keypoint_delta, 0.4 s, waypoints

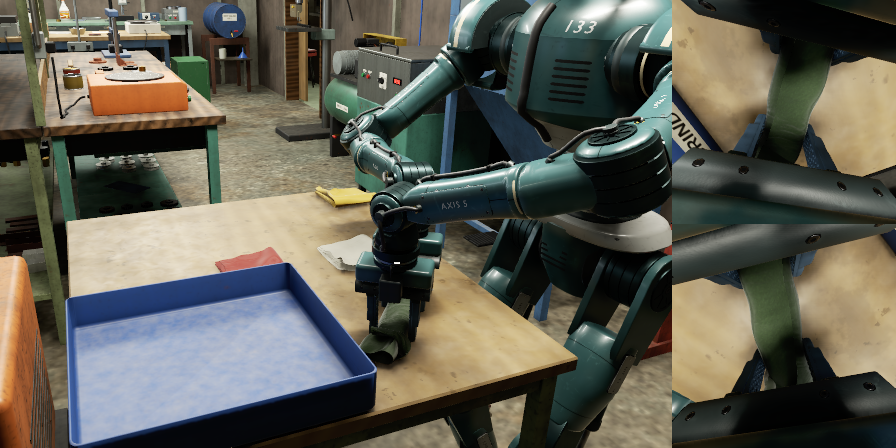R 122 502 910, -2 100 -8, -97 0 24, 50. L 96 501 819, 3 100 8, 97 -1 -26, 50. Base. Camera 518, 1 37 93, 100 -2 0

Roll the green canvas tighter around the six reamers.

R497500500496500502505500499 L498500501493500502502500499 B500500500
